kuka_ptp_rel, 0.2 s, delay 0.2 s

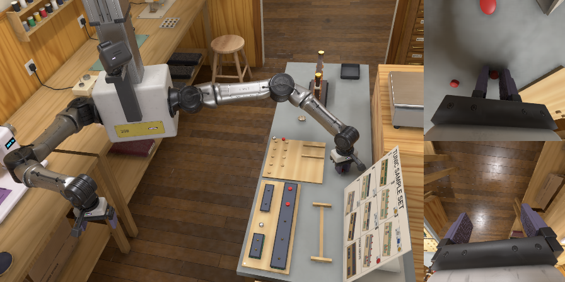R joints 98 21 -87 83 97 -97 62, 576 -71 237, 0 0 -100, 0 -100 0, 94. L joints 48 96 -84 58 115 -63 -31, 226 837 16, 0 0 -100, 24 -97 0, 24. Torso joints 238. Base. Camera 1348 426 1243, -74 -8 -66, 1 99 -12

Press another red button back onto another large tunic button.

L: PTP_REL {A1 -0.06, A2 0.01, A3 -0.02, A4 0.01, A5 0.07, A6 0.00, A7 0.42}
L: GRIP(8.9)
